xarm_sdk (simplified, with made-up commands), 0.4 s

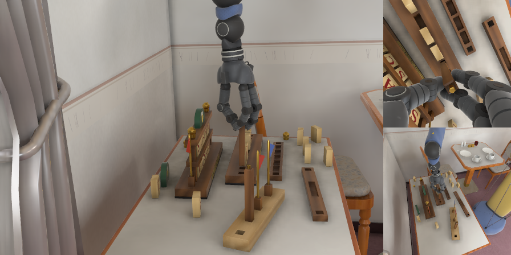R 711 -368 165, -7 6 -100, -64 76 10, 0, tips 0 -14 175, 15 15 179, -15 -1 173. Base. Camera 978 854 541, -10 -95 -29, -99 12 -5
arm.set_servo_cartesian([711.4, -367.9, 164.6, 174.5, -0.8, -139.7])
arm.set_gripper_position(0)
arm.move_thumb(0.0, -13.5, 175.2)
arm.move_index(15.2, 15.3, 178.7)
arm.move_middle(-15.2, -0.8, 173.3)
base.move(0.0, 0.0, 0.0)

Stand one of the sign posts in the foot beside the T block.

arm.set_servo_cartesian([712.7, -369.0, 155.9, 173.8, -1.0, -140.0])
arm.move_thumb(0.0, 0.5, 169.0)
arm.move_index(15.2, -5.1, 170.1)
arm.move_middle(-15.2, -3.6, 172.0)
